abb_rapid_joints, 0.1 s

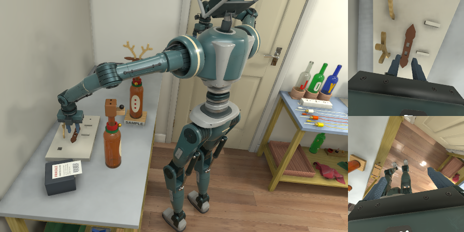R joints 111 57 -89 129 -69 97 -107, 326 -200 408, 0 0 -100, 0 -100 0, 110. L joints 64 77 -106 62 -67 48 -62, 359 612 71, 8 -6 -99, -61 -79 0, 31. Torso joints 491. Base. Camera -658 946 926, 57 -58 -58, -65 -75 11
T_ROB_R: MoveAbsJ [111.1,57.3,-89.4,129.2,-69.4,96.9,-106.8], vmax, fine, tool0;
T_ROB_R: g_MoveTo 110.0;
T_ROB_L: MoveAbsJ [63.7,77.0,-105.8,62.2,-66.9,48.3,-61.7], vmax, fine, tool0;
T_ROB_L: g_MoveTo 30.6;
Set_torso [491.0];
Set_base [0.0,0.0,0.0];

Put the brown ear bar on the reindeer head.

T_ROB_L: MoveAbsJ [63.1,76.4,-105.8,61.5,-66.4,47.8,-61.9], vmax, fine, tool0;
Set_base [-0.2,0.0,0.0];
